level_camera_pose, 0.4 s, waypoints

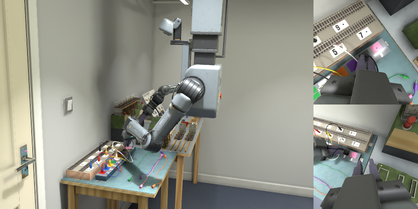R -108 539 2078, -62 76 -18, -27 0 96, 22. L -183 659 1903, -27 85 46, 86 0 51, 10. Base. Camera 735, 1 20 98, 100 -3 0
R473635769438576482473500596022 L454665726473585546586500551010 B500500500

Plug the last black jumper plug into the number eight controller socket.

L454666726473585546586500551000
